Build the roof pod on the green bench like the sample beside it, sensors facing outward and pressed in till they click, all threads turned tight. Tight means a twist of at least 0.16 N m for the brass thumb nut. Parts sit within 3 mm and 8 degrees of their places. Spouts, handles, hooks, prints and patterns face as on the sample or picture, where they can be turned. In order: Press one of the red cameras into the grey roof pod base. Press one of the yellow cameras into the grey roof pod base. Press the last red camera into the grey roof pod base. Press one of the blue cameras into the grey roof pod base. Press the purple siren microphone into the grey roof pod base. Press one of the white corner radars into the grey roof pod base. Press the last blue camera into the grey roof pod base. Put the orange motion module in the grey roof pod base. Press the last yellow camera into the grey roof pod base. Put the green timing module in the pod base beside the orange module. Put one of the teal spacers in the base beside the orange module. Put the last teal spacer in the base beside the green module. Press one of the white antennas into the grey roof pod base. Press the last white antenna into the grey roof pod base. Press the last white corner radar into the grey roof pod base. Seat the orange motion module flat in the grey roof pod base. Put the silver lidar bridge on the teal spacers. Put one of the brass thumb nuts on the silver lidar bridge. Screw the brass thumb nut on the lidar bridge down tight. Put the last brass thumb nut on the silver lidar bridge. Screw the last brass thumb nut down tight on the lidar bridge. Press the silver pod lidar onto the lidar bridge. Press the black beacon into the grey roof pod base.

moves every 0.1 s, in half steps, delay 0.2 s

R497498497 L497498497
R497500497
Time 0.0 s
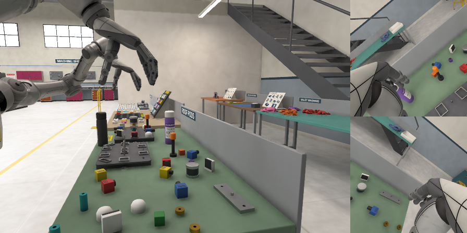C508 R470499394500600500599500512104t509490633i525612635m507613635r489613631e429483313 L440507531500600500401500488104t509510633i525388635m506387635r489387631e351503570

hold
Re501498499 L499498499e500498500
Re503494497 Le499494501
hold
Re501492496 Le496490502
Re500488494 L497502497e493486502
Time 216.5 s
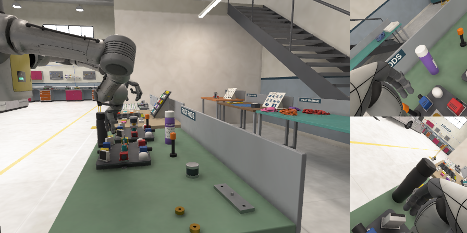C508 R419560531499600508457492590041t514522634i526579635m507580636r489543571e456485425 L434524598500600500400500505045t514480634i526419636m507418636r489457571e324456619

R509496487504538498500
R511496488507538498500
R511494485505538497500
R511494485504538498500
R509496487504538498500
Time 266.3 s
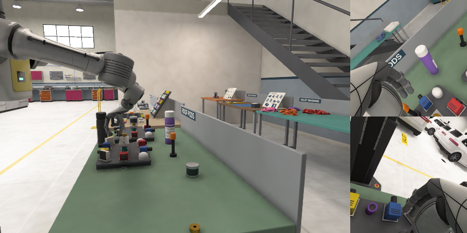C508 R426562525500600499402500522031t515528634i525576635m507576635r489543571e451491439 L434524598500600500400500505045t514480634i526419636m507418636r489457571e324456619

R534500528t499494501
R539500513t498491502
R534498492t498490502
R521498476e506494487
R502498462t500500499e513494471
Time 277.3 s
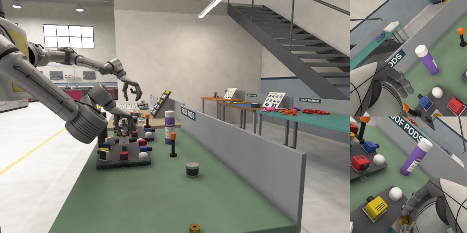C508 R436563526500600501590500543015t516534634i526565634m507567634r489546560e428533429 L434524598500600500400500505045t514480634i526419636m507418636r489457571e324456619

R503498497499538499500t503538481e481506536
R503498497499570499500t503538481
R503496497499558499500t503538481
Rt503539481
Rt503539481i497485494
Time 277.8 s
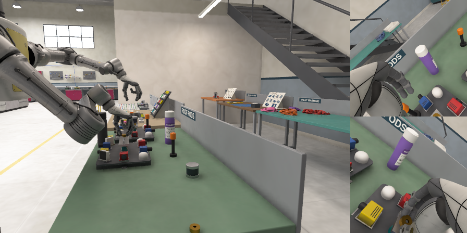C508 R436563526500600500599500511016t516534634i526564634m507567635r489546560e422536438 L434524598500600500400500505045t514480634i526419636m507418636r489457571e324456619

Rt503539481
Rt502532486i497488495m499485493
Rt500513496i498496498m500494498
R504494496t500499500i499500500m500501500
Ri499501500
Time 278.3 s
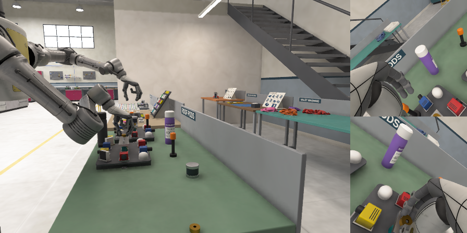C508 R436563526501600500600499510016t516533634i527564634m507567635r489546560e421536438 L434524598500600500400500505045t514480634i526419636m507418636r489457571e324456619

Ri499501500m500501500
Rt500502499i500501500
R499498499500496500500t500500499i500502500m500503500
R499498499500460500500t499496499i500507500m500506500r500499503
R499498499500418500500i499507501r500499506e561468429
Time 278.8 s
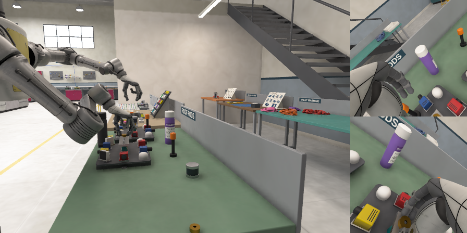C508 R437563526501600500600499509022t515530634i527567635m507569635r489546560e421536438 L434524598500600500400500505045t514480634i526419636m507418636r489457571e324456619

R498498496500396500500t500498501m500502501r500499506
R498498493500392503500r500499506e571440411
R496498496500392503500r500499505
R497496497501390501500r500499504
R497498497503390503500m500501500e567398461
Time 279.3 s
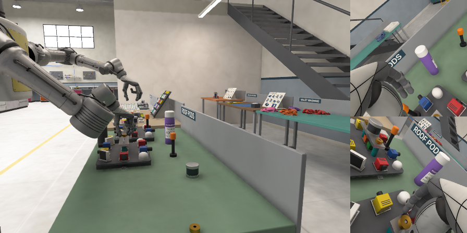C508 R436563526501600499555500583031t515527634i526574635m507574636r489544569e439523418 L434524598500600500400500505045t514480634i526419636m507418636r489457571e324456619

R500496497502396504500
R501496496503432503500
R500494497503474503500
hold
hold
